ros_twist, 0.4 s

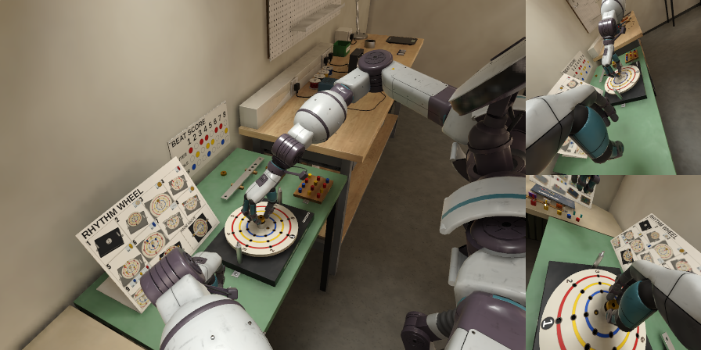R 677 -7 104, 0 -1 -100, 60 80 -1, 16, tips 21 41 152, 35 77 155, 9 78 154. L 597 388 215, 1 0 -100, -42 91 0, 42, tips 22 -27 153, 34 -89 154, 9 -89 154. Base. Camera 246 748 923, 39 -70 -60, -89 -46 -4

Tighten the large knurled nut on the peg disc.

right_twist: {linear: {x: -0.002, y: 0.003, z: 0.001}, angular: {x: 0.00, y: -0.02, z: -1.27}}
right_gripper: {position: 0.002}
right_thumb: {thumb_x: 0.001, thumb_y: -0.012, thumb_z: 0.003}
right_index: {index_x: 0.002, index_y: 0.006, index_z: 0.002}
right_middle: {middle_x: 0.000, middle_y: 0.005, middle_z: 0.001}
left_twist: {linear: {x: 0.000, y: 0.000, z: 0.000}, angular: {x: 0.00, y: 0.00, z: 0.00}}
left_gripper: {position: 0.042}
left_thumb: {thumb_x: 0.000, thumb_y: 0.000, thumb_z: 0.000}
left_index: {index_x: 0.000, index_y: 0.000, index_z: 0.000}
left_middle: {middle_x: 0.000, middle_y: 0.000, middle_z: 0.000}
cmd_vel: {linear: {x: 0.000, y: 0.000}, angular: {z: 0.000}}
